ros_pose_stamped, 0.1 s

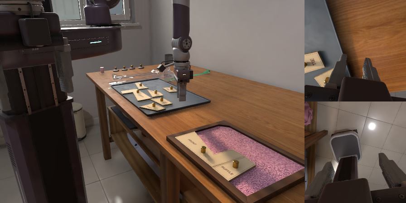R 304 -173 276, 0 0 -100, 0 -100 0, 94. L 207 445 78, 1 1 -100, 67 -74 0, 36. Base. Camera 671 -324 380, -59 73 -34, 78 62 -3
right_pose: {position: {x: 0.3035, y: -0.1732, z: 0.2764}, orientation: {x: -1.000, y: 0.000, z: 0.001, w: 0.000}}
right_gripper: {position: 0.0940}
left_pose: {position: {x: 0.2073, y: 0.4447, z: 0.0776}, orientation: {x: -0.934, y: -0.358, z: -0.005, w: 0.003}}
left_gripper: {position: 0.0359}
base: {forward: 0.0000, left: 0.0000, turn_left: 0.000}

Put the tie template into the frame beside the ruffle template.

right_pose: {position: {x: 0.3032, y: -0.1728, z: 0.2764}, orientation: {x: -1.000, y: 0.000, z: 0.000, w: -0.001}}
left_pose: {position: {x: 0.1543, y: 0.4733, z: 0.0760}, orientation: {x: -0.925, y: -0.380, z: -0.005, w: 0.003}}
base: {forward: 0.0001, left: 0.0000, turn_left: 0.000}
